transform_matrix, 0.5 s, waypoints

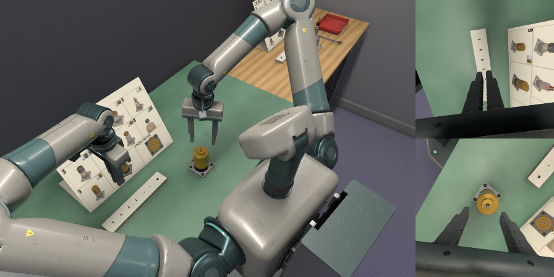R 407 -91 1016, 0 0 -100, 79 61 0, 65. L 453 223 1036, 0 0 -100, 99 17 0, 7. Camera -106 389 1802, 48 -47 -74, -69 -72 1
right matrix: -0.612 0.791 0.002 0.407 0.791 0.612 0.000 -0.091 -0.001 0.002 -1.000 1.016; gripper: 0.065
left matrix: -0.170 0.985 -0.001 0.453 0.985 0.170 -0.003 0.223 -0.003 -0.002 -1.000 1.036; gripper: 0.007

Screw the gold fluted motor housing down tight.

right matrix: -0.612 0.790 -0.003 0.406 0.790 0.612 0.000 -0.151 0.002 -0.002 -1.000 1.096
left matrix: -0.171 0.985 -0.003 0.453 0.985 0.171 0.003 0.222 0.003 -0.003 -1.000 1.037; gripper: 0.009
